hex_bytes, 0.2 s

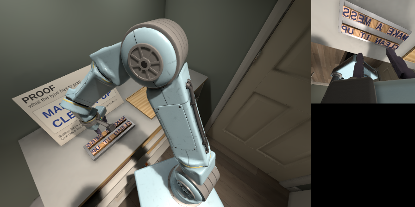R -251 495 270, 1 100 -1, 16 1 99, 50. Head -18 49. Camera 646, 0 75 66, 100 0 0

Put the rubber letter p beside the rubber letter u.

7ED82F7FF80580E8764E8800800
